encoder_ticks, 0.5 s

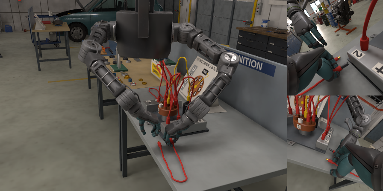R joints 82 4 -114 51 -39 57 105, 539 62 890, -13 -3 -99, -23 97 0, 25, tips 15 27 124, 21 67 125, 4 67 125, -12 67 121. L joints 61 46 -88 80 -69 49 122, 513 176 829, -14 -3 -99, -21 98 0, 9, tips 16 -34 123, 22 -58 125, 5 -58 125, -13 -55 122. Torso joints 405. Base. Camera 1535 95 1500, -92 -6 -39, -7 100 2
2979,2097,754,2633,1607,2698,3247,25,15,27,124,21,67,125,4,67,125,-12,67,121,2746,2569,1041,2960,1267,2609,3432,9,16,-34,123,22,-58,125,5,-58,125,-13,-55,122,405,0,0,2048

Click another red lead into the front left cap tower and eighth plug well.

2901,1993,797,2504,1545,2701,3251,24,15,27,124,22,67,125,4,67,125,-12,68,121,2748,2665,1057,3025,1289,2635,3402,0,17,-52,116,21,-48,120,5,-54,123,-13,-55,122,406,0,0,2048
